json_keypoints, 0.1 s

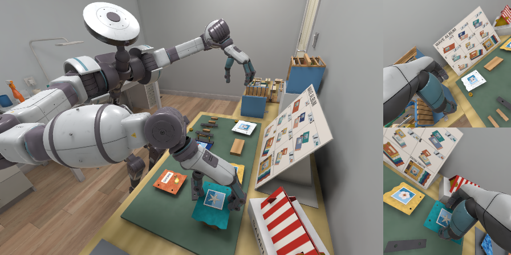R 893 -273 83, -2 -2 -100, 96 28 -2, 68, tips 21 14 153, 30 100 154, 6 105 155. L 701 277 230, 1 1 -100, -100 -4 -1, 77, tips 21 -9 153, 30 -106 154, 6 -106 155. Camera 1048 -542 506, -54 65 -53, 80 60 -7
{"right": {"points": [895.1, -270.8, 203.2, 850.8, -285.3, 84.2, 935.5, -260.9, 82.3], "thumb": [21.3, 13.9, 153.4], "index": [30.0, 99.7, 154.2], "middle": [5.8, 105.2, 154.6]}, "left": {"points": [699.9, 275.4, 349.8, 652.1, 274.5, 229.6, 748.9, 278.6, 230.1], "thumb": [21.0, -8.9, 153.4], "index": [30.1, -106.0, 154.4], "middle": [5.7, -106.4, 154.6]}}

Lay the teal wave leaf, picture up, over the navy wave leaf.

{"right": {"points": [892.0, -267.3, 206.2, 854.9, -279.8, 87.0, 925.3, -259.5, 85.5], "thumb": [21.9, 26.4, 152.4], "index": [29.8, 93.8, 153.7], "middle": [5.7, 101.3, 153.7]}, "left": {"points": [699.9, 275.3, 349.8, 652.1, 274.3, 229.5, 749.0, 278.4, 230.1], "thumb": [21.1, -9.0, 153.4], "middle": [5.7, -107.1, 154.6]}}
